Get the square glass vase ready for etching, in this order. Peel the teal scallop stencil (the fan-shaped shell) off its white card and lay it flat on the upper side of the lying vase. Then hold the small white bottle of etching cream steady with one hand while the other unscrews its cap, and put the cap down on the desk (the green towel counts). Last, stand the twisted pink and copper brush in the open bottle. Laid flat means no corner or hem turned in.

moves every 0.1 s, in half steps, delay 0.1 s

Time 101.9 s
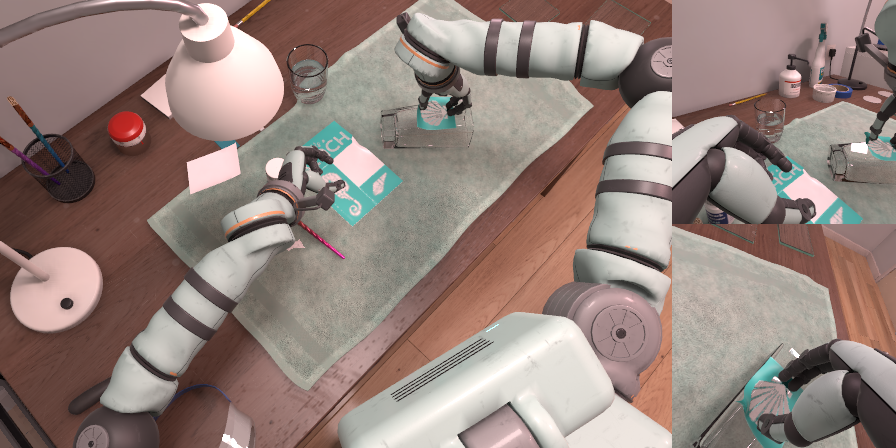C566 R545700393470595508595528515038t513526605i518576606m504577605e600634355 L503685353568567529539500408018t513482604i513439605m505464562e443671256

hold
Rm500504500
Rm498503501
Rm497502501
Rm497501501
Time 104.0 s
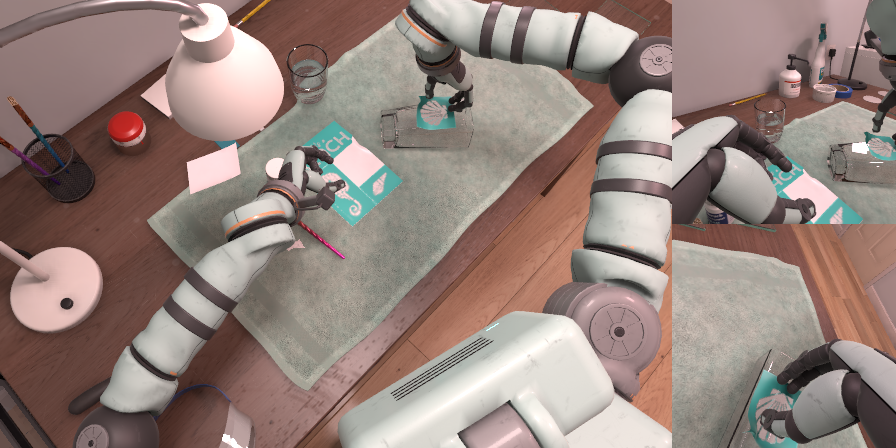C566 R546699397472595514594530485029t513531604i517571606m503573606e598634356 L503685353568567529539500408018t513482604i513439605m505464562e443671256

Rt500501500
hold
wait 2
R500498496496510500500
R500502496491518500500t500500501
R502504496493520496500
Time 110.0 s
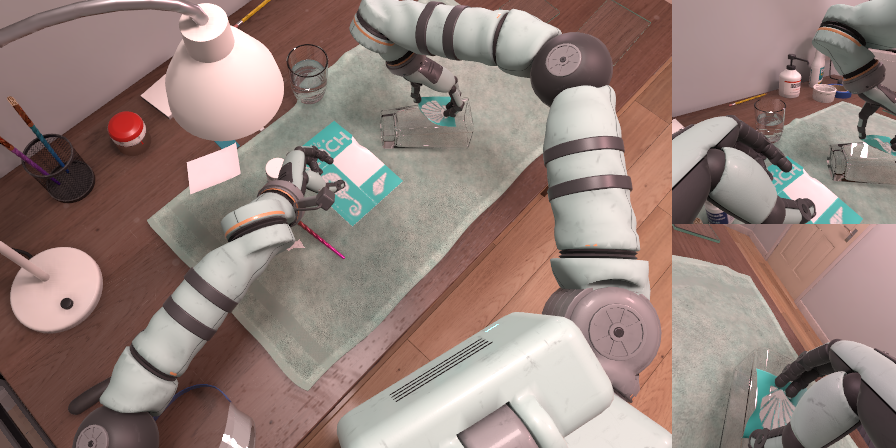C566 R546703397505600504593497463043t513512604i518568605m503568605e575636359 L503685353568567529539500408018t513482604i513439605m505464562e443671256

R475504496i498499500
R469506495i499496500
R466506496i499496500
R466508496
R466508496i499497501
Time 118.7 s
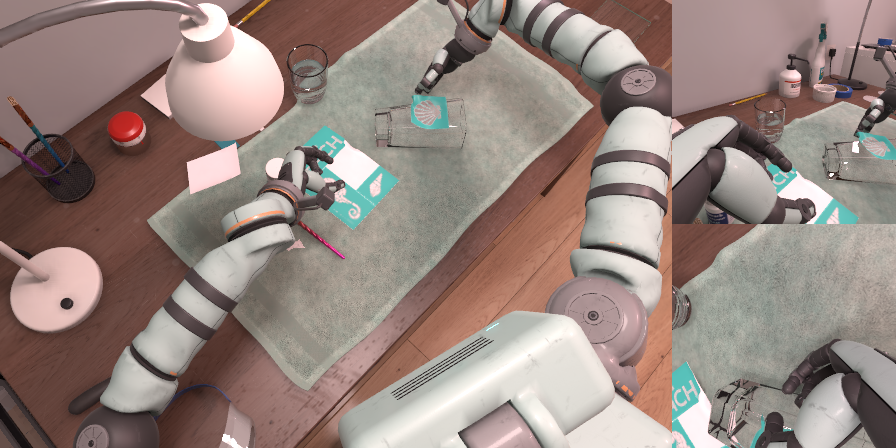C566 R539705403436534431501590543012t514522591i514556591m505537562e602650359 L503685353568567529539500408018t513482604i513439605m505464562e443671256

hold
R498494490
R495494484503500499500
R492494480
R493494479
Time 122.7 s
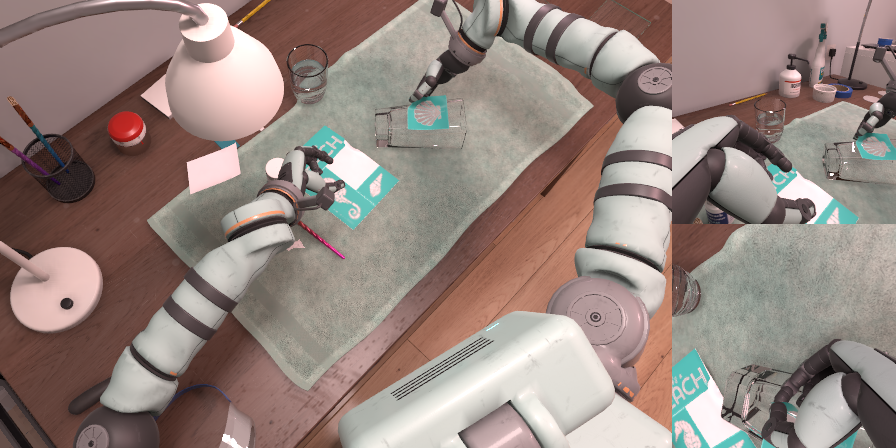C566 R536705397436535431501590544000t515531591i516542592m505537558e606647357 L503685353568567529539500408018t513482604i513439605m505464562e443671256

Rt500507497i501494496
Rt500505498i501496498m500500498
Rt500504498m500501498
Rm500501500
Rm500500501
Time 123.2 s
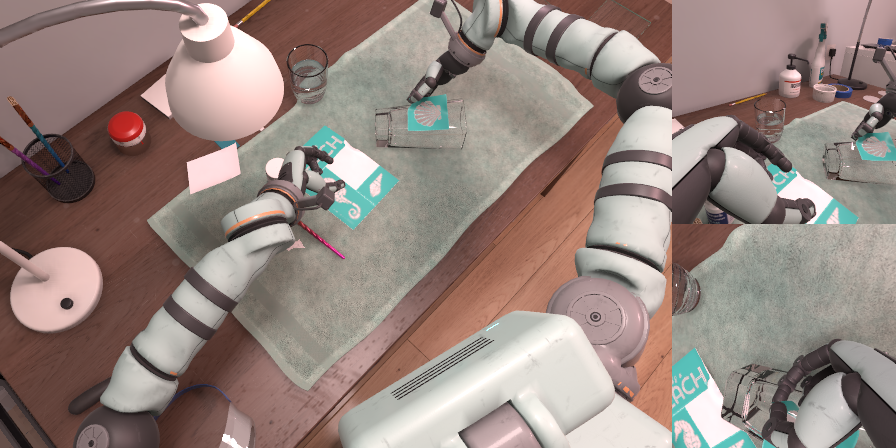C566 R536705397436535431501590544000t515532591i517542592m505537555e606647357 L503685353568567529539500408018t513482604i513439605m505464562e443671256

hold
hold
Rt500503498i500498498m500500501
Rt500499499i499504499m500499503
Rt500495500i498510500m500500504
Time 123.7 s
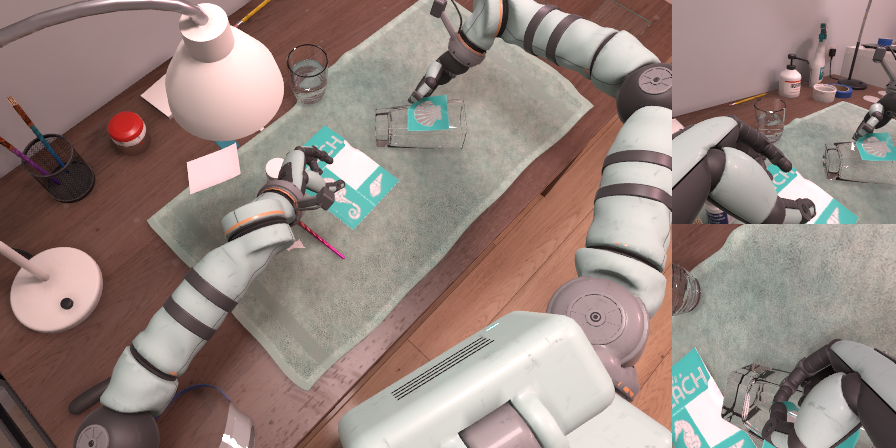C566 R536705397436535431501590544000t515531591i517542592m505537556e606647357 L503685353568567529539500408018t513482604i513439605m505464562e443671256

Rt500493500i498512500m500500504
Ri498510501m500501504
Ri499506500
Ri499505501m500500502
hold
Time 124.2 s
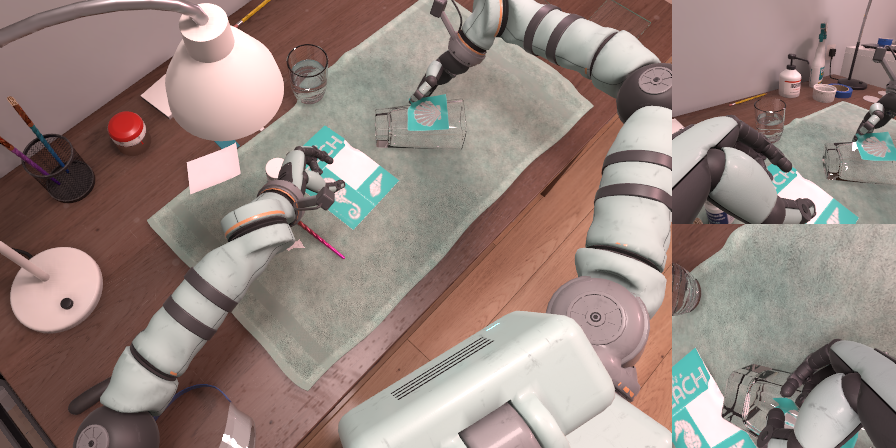C566 R536705397436535431501590544008t515525590i515553591m505537561e606647357 L503685353568567529539500408018t513482604i513439605m505464562e443671256

hold
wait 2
Ri499504502
hold
hold
R504500502t500499500i499505502
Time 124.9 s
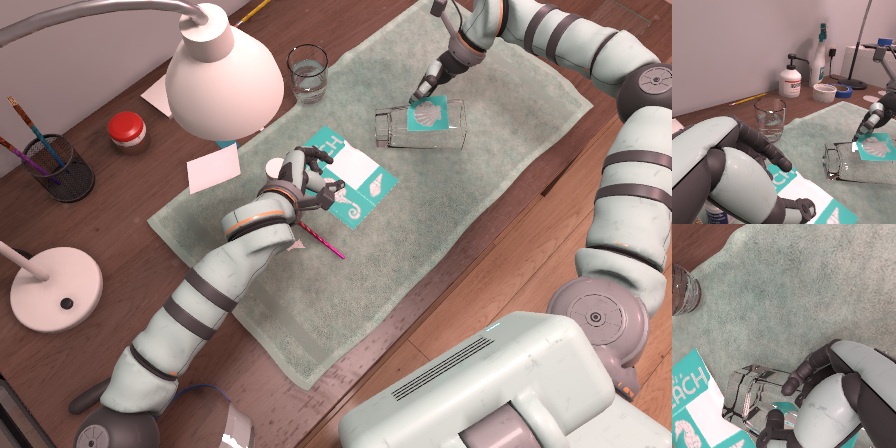C566 R536705397436535431501590544009t515524590i515554591m505537562e606647357 L503685353568567529539500408018t513482604i513439605m505464562e443671256

R506500510
R508496515
R511490519i500500501
R509484518i500497499
R506478514
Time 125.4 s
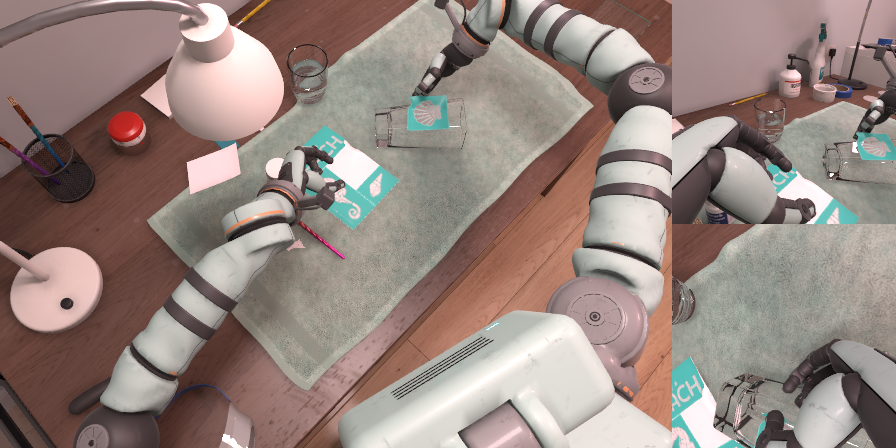C566 R538704402436535431501590544012t514524590i514558593m505537562e604648358 L503685353568567529539500408018t513482604i513439605m505464562e443671256

R504476509
R504478506i500499499
R502486501
hold
hold
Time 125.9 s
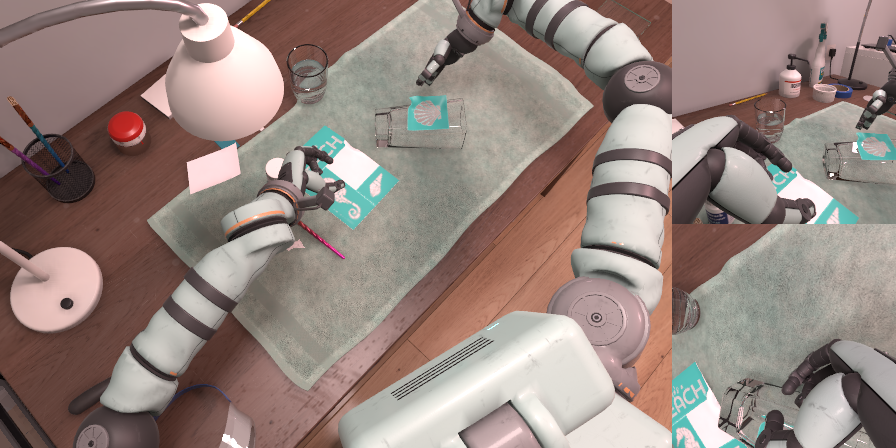C566 R539700404436535431501590544010t515524590i514556591m505537562e602648358 L503685353568567529539500408018t513482604i513439605m505464562e443671256

hold
Rt500498504i500503505m500500504
Rt500489511i499513512m499502517
Rt500476513i501525513m498519535
Rt501471509i502526508m498546538
Rt499476503i503518502m499546526
Rt498487500i503509499m500535509
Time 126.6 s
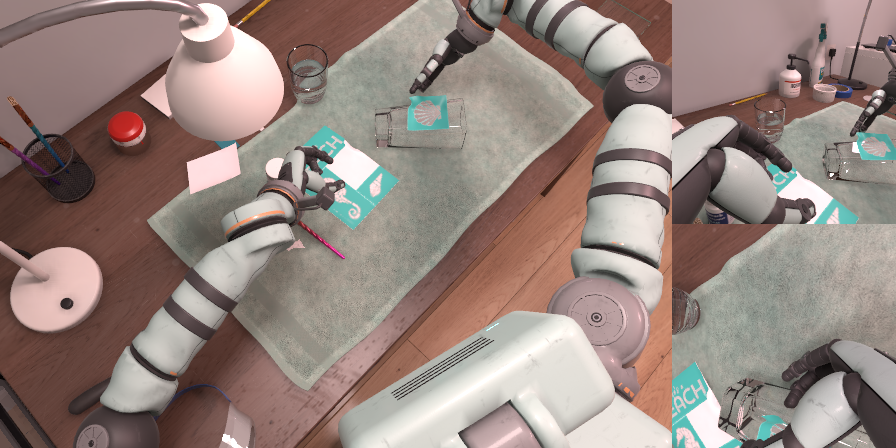C566 R539700404436535431501590544063t515498604i515583606m503563603e602648358 L503685353568567529539500408018t513482604i513439605m505464562e443671256

Rt498494499i502504499m500517500
Rm500508499
hold
R500494496501498498500t500503501i500497501m500498500
R499488497507494495500t500508501i500491501m500491500
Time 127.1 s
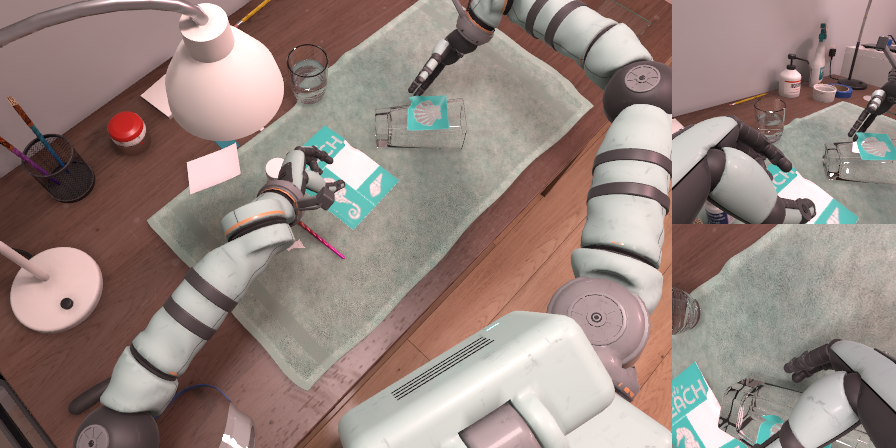C566 R539700404437535431502590544081t513489603i517589604m503589605e602648358 L503685353568567529539500408018t513482604i513439605m505464562e443671256

R499482497515490492500t500511501i500489501m500488500
R498478495521486490500t500512501i500488500m500488500
R498476495524484488500t500512500i500490500m500488500
R498476495527484487500t500512500i500489500m500488500
R496478491527482487500t500511500i500489500m500488500
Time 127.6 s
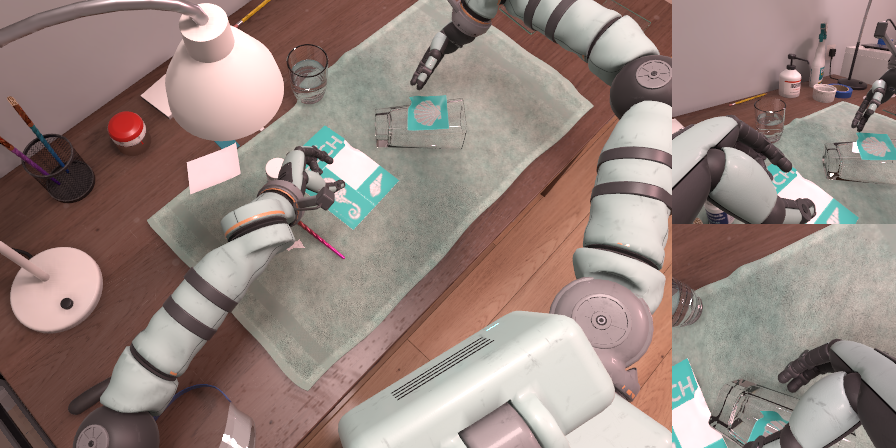C566 R539697404449552432504580559056t513505605i517573606m503573605e602644358 L503685353568567529539500408018t513482604i513439605m505464562e443671256

R496480491525482486500t500511500i500489500m500488500
R496484489525484486500t500510500i500488500m500488500
R496486487525484486500t500510500i500488500m500489500
R495486484525482486500t500510500i500494500m500494500
R495488484525482486500t500501499i500497499m500499499
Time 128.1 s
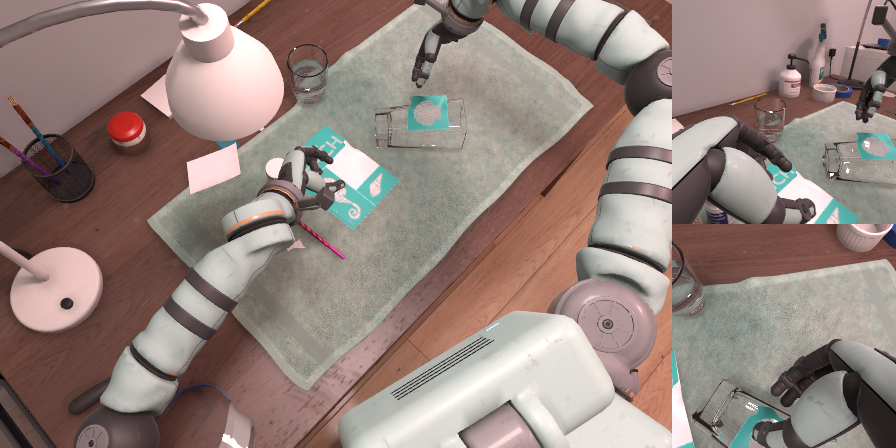C566 R539694402468574441502563578023t513520605i517555606m503555606e605639356 L503685353568567529539500408018t513482604i513439605m505464562e443671256

R496488485527482487500t500505499i500495499m500497499
R497488483527482487500t500503500i500498500m500498500
R497490483525484486500t500503500i500498500m500499500
R496492482524484488500t500507499i500496499m500498500
R495494484525482486500t499500500i501500500m501500500
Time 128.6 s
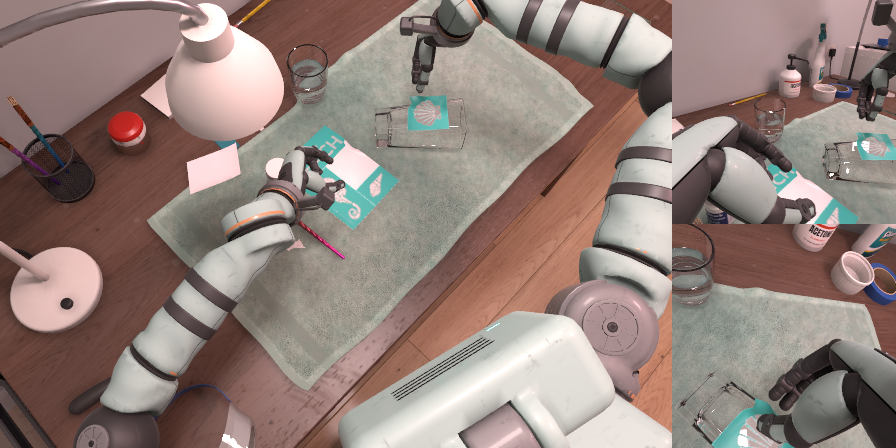C566 R538692399488590458495542591014t513525604i517551605m503553605e607637354 L503685353568567529539500408018t513482604i513439605m505464562e443671256

R496498485525482486500t499500500m500500501
R497502483525482486500t500498501
R498508481524484488500
R499510484522486487500m500500499
R500510487519486489500
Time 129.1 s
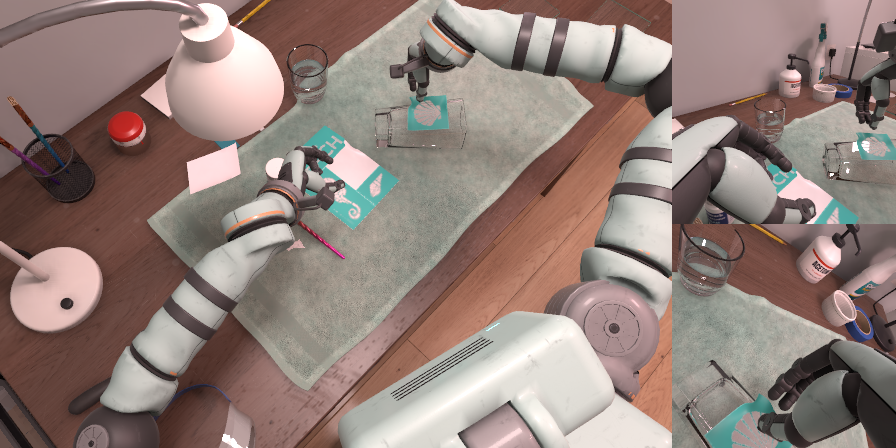C566 R538694396506598481484520597014t513526605i518551605m503553606e609636353 L503685353568567529539500408018t513482604i513439605m505464562e443671256

R499508488515490492500
R499504493509494496500
hold
hold
hold
R507502495
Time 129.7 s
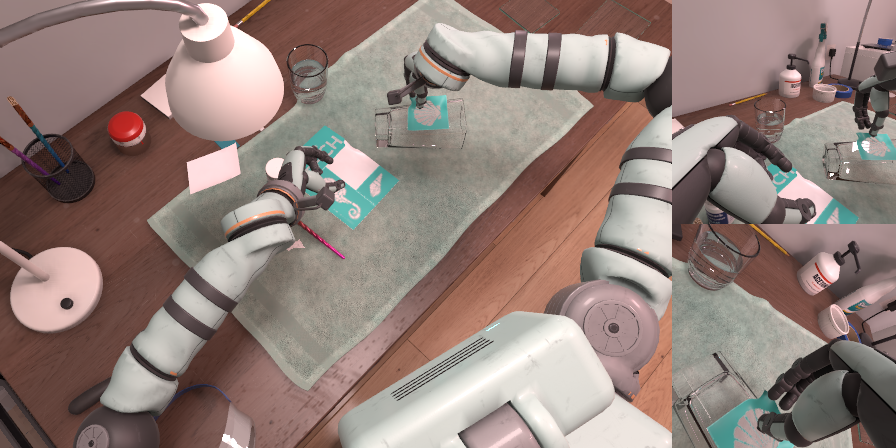C566 R538696395512599490478512597014t513526605i518551605m504552605e609637353 L503685353568567529539500408018t513482604i513439605m505464562e443671256

R513508491
R511510492
R507512495
R505512498
R502510501
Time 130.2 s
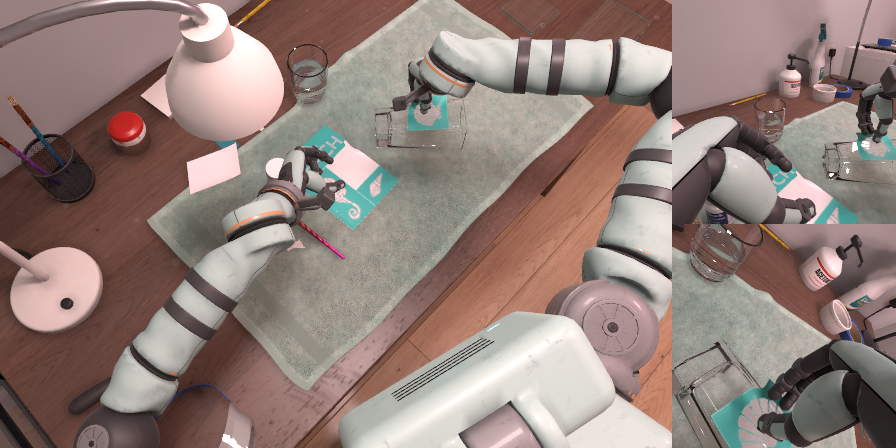C566 R540699394512599490478512597014t513526605i518551605m504552605e611637352 L503685353568567529539500408018t513482604i513439605m505464562e443671256

R500508500e487496504
R498506499
R496502500
R496504500
R496502500
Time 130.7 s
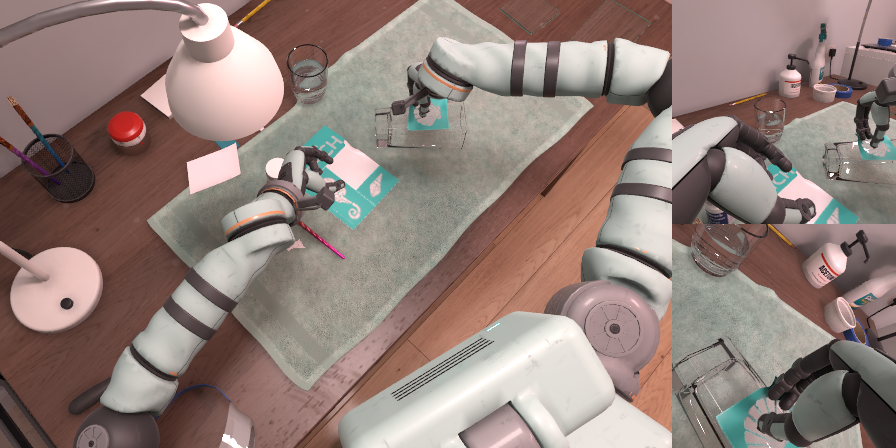C566 R540702395512599490478512597014t513526605i518551605m504552605e609637353 L503685353568567529539500408018t513482604i513439605m505464562e443671256

R494500499
R494500499
R494498499
R494498499i499501500
R494500499
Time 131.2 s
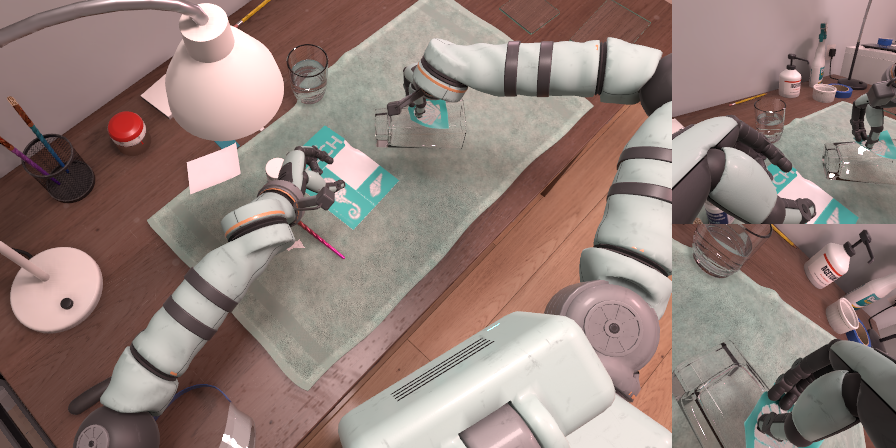C566 R538704395512599490478512597013t513526605i518551605m504552605e608637354 L503685353568567529539500408018t513482604i513439605m505464562e443671256

hold
R498498499i500502501
Rm500500501
hold
hold
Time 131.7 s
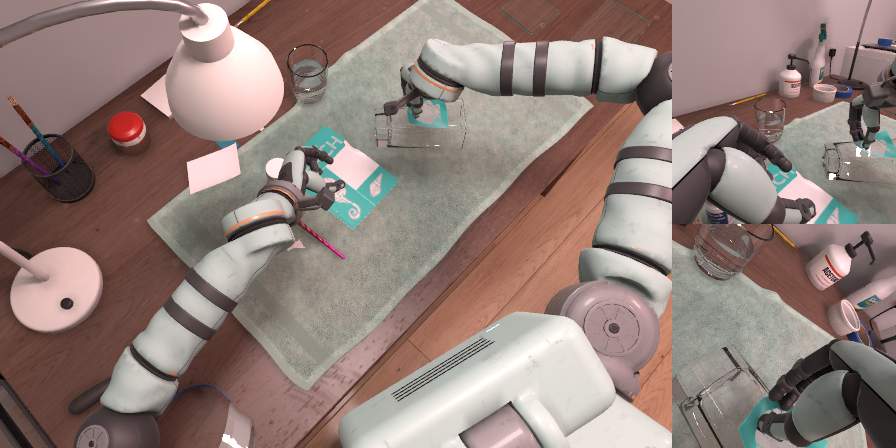C566 R537704396512599490478512597013t513526605i517551605m504552605e607637354 L503685353568567529539500408018t513482604i513439605m505464562e443671256

Ri501502500
hold
hold
hold
R500494496
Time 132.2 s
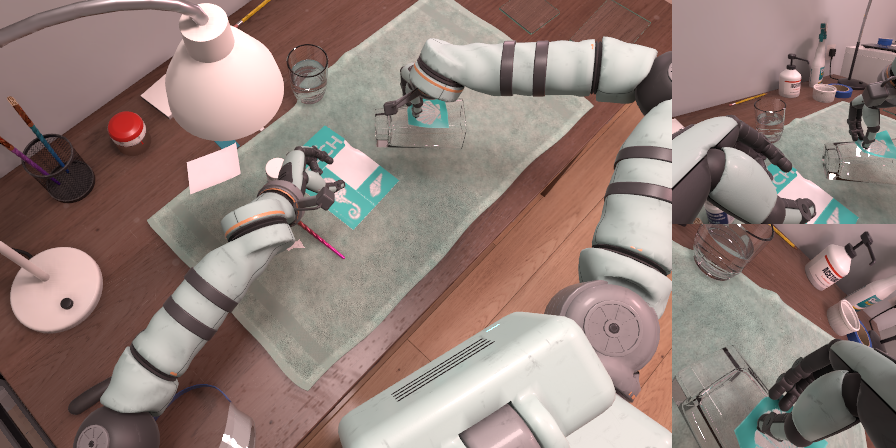C566 R537704396512599490478512597014t513526605i518553605m504552605e607637354 L503685353568567529539500408018t513482604i513439605m505464562e443671256

R500490496m500501500
R499484497
R497480496i500499500
R497478496
R499476497
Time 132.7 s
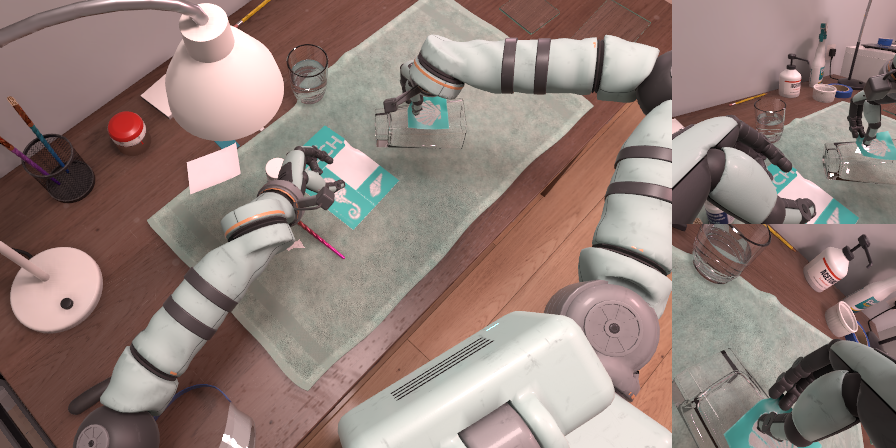C566 R537702396512599490478512597015t513526605i518553605m504553605e607637354 L503685353568567529539500408018t513482604i513439605m505464562e443671256

R499478497
R499482497
R499488497
hold
hold
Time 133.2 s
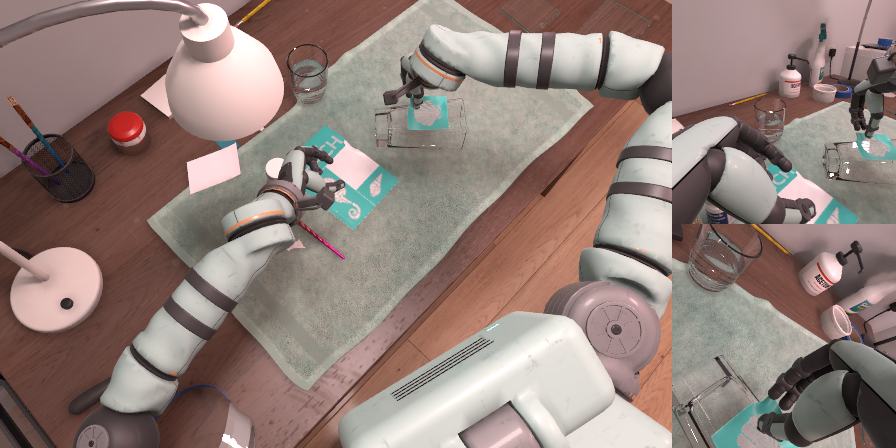C566 R537697396512599490478512597014t513526605i518552605m504553605e607636354 L503685353568567529539500408018t513482604i513439605m505464562e443671256

R504500496
R509504496
R508508497
R505508498
R501508498
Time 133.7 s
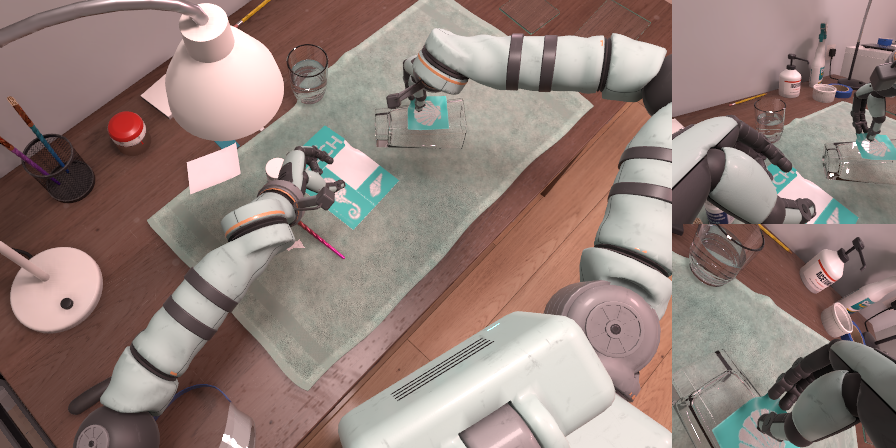C566 R538699395512599490478512597014t513526605i518552605m504553605e608636353 L503685353568567529539500408018t513482604i513439605m505464562e443671256

R500508500
R499508502
R496506503
R495504502
R495504502
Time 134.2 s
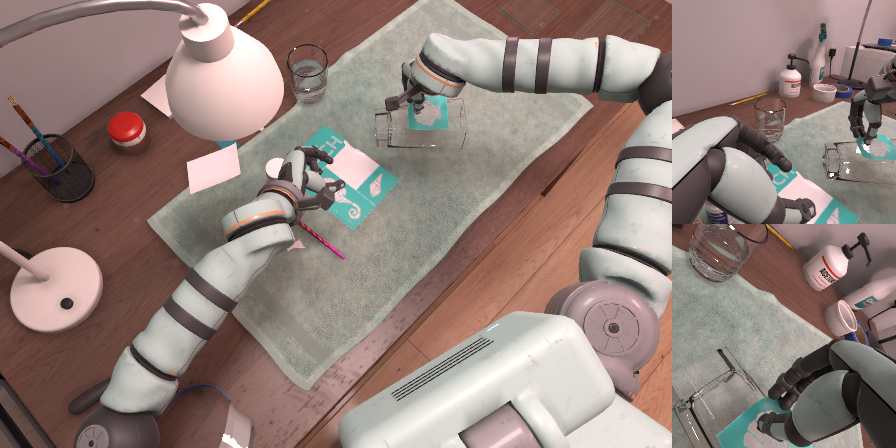C566 R538702397512599490478512597014t513526605i518552605m504553605e607637354 L503685353568567529539500408018t513482604i513439605m505464562e443671256

R495504502
R496502500
R498500499492502498500
R500500500484502496500
R500498500482502495500
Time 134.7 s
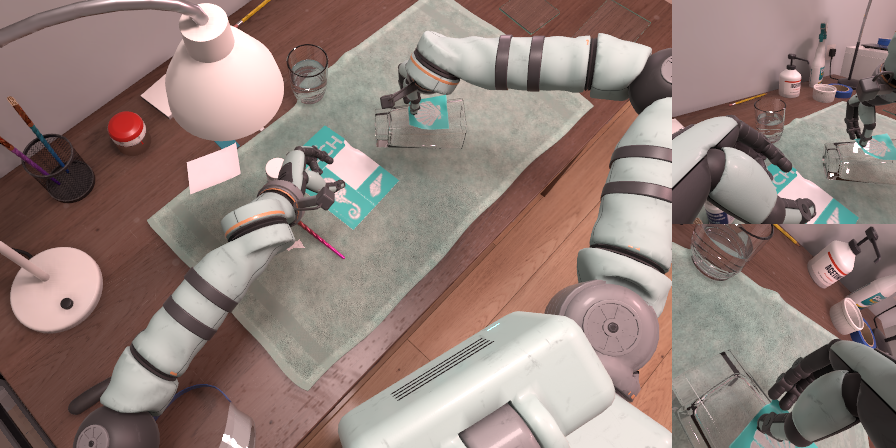C566 R537704397513598486479517596014t513526605i518552605m504553605e605638355 L503685353568567529539500408018t513482604i513439605m505464562e443671256

R500498500482502495500
R498498499488500496500
R499496497
R502492496
R502488496
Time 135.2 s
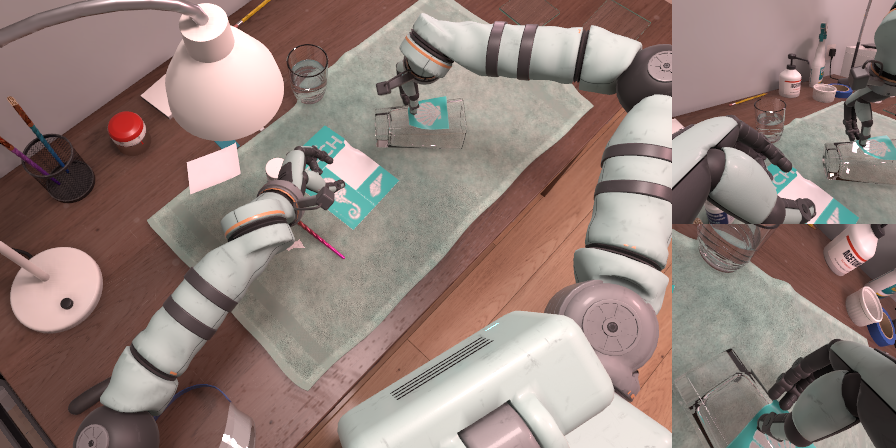C566 R536704397516596475480528594014t513526605i518552605m503553605e602638356 L503685353568567529539500408018t513482604i513439605m505464562e443671256

R499484497
R499480497
R499474497
R497470496
R497472496
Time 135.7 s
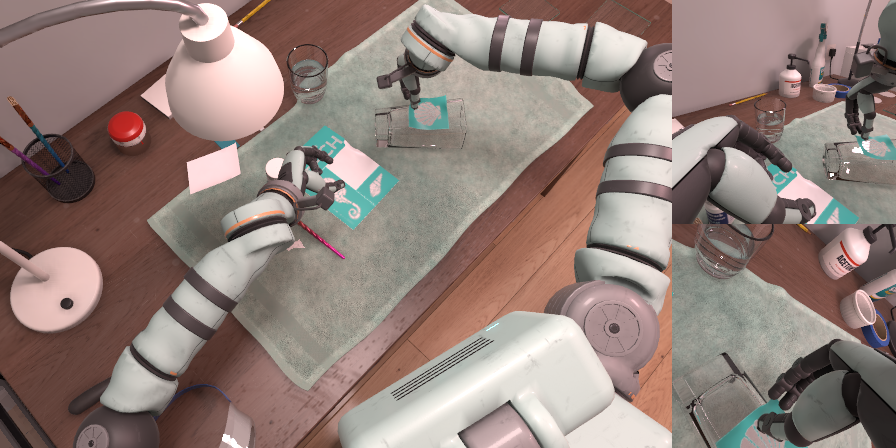C566 R536700397516596475480528594014t513526605i518552605m504553605e602637356 L503685353568567529539500408018t513482604i513439605m505464562e443671256

R499474497
R499482497
hold
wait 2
Lt500503501i500496501m500500504
Lt500511502i501487502m500497518
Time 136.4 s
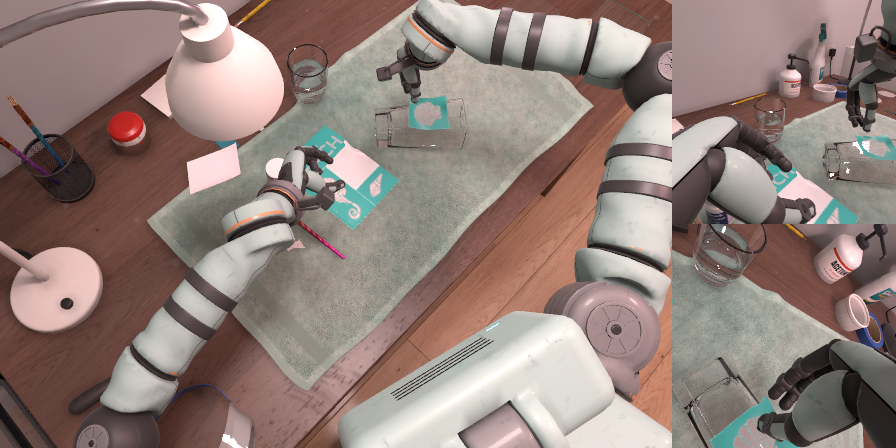C566 R536696397516596475480528594014t513526605i518552605m504553605e602636355 L503685353568567529539500408018t513482604i513439605m505464562e443671256

Lt500521501i501478500m499479536
Lt500524498i503478498m498459537
Lt500518497i504484497m499451525
Li504492498m500464509
Lm500481501
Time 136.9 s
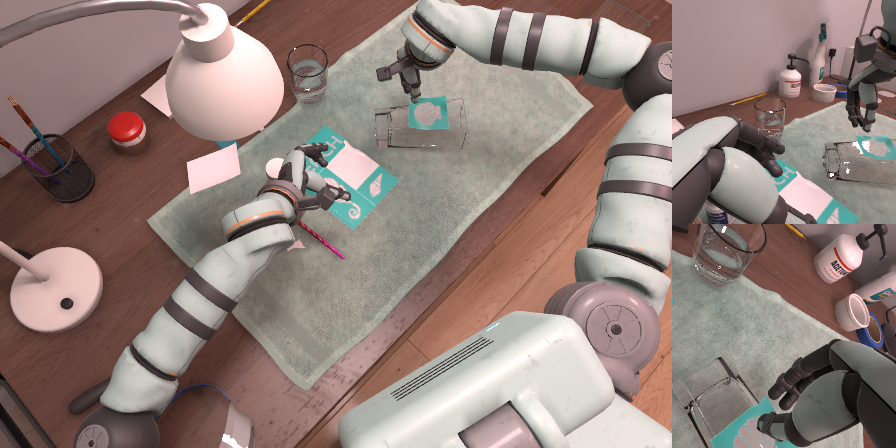C566 R536696397516596475480528594014t513526605i518552605m503553605e602636355 L503685353568567529539500408072t513506604i515414605m503429604e443671256

hold
hold
L493498501500506509500t500493501i500503501m500503500
L487502504498512517500t500487501i500509501m500509500
L483504507498516521500t500486501i500511501m500512500
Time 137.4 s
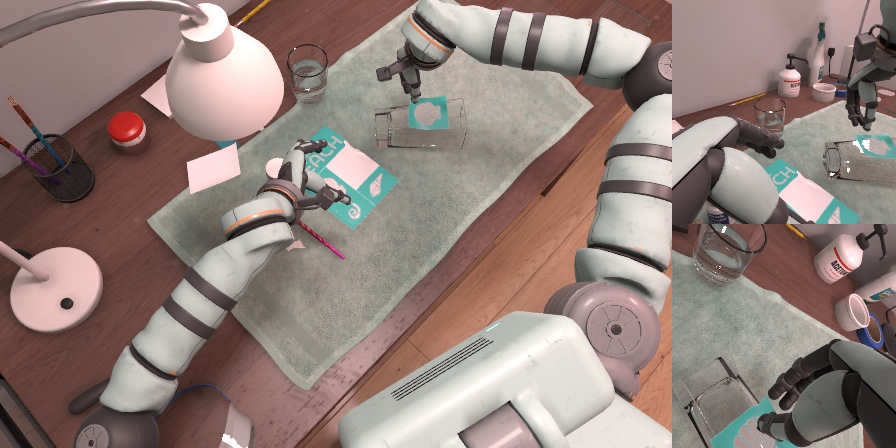C566 R536696397516596475480528594014t513526605i518552605m504553605e602636355 L502685353567569528537501407080t513509604i518411604m503411605e443670256

L481504511499518524500t500495500i500512500m500512500
L479504512498518526500t500496500i500504500m500505500
L478504509497520528500i500504500m500504500
L479506510497520528500t500492500m500501500
L479506510498520526500t500499500i500501500m500502500
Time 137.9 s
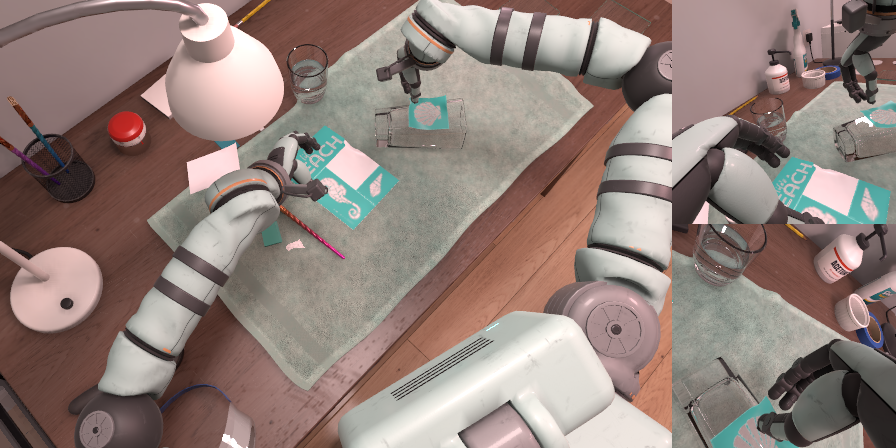C566 R536696397516596475480528594014t513526605i518552605m503553605e602636355 L496688356553583516520506402059t513496605i518424606m503424605e446665259

L479506510498518526500t500495500i500502500m500502500
L479504512499518529500t500502500i500501500m500501500
L479506512499520529500
L479508510497520528500
L478510509497518528500i500499500
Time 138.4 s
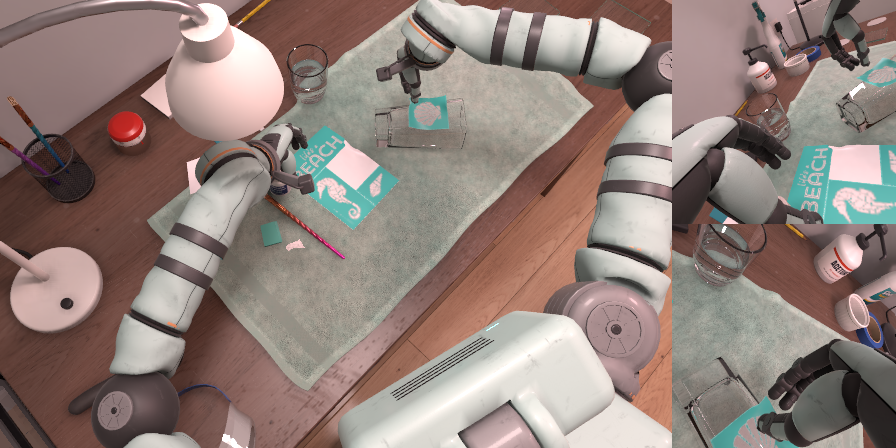C566 R536696397516596475480528594014t513526605i518552605m504553605e602636355 L490691360531595506499507400054t513493605i518427606m503426605e451662264

L477514511498518526500
L477516511498518526500
L479516510499518524500
L482514509501514521500
L485512504501510516500
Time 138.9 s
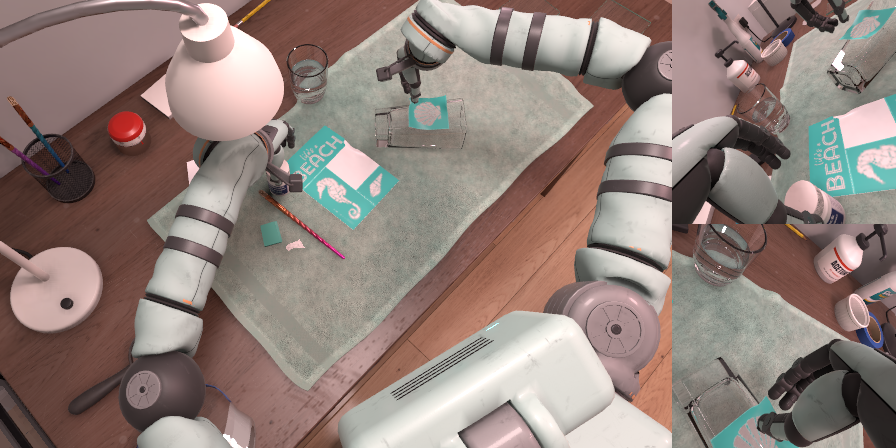C566 R536696397516596475480528594014t513526605i518552605m503553605e602636355 L482696364508600500479502402055t513494605i518426606m503426605e458660269

L491506500500506509500
hold
hold
hold
L500506496t500497500i500504500m500504500
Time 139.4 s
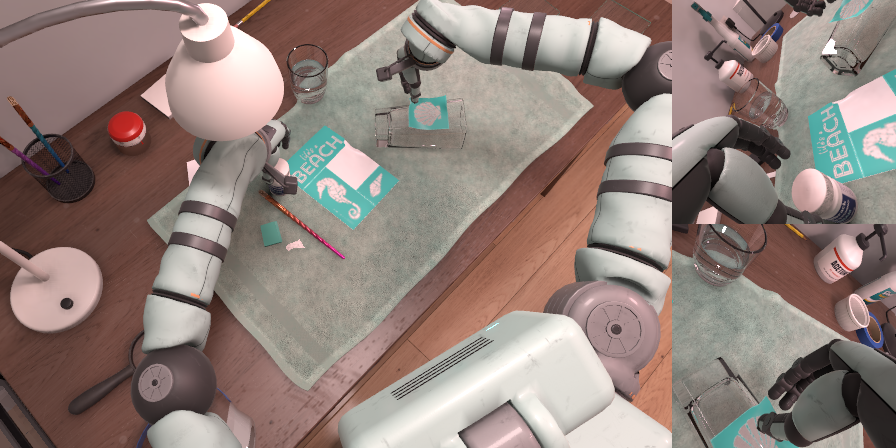C566 R536696397516596475480528594014t513526605i518552605m503553605e602636355 L480699365500600500474500403055t513494605i518426606m503426605e460661270

L501516498
L501522498t500498500i500500499m500501500
L501522498t500491500i500504500m500502500
L499518497t500498500i500502500
L499514497t500490499i500508500m500505499
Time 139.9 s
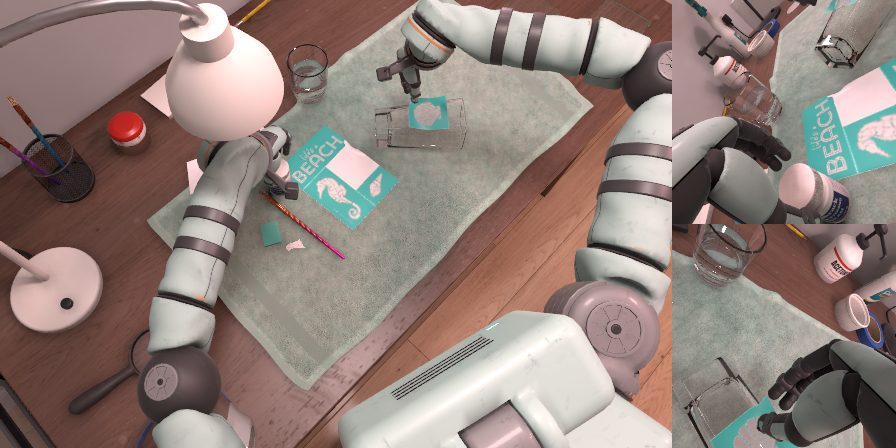C566 R536696397516596475480528594014t513526605i518552605m504553605e602636355 L480704366500600500474500403046t513489605i518430605m503430605e461664271

Lt500503500i500499500m500501500
Li500498500m500499500
hold
hold
Lt500497500i500503500m500503500
Lt500495500i500505500m500505500
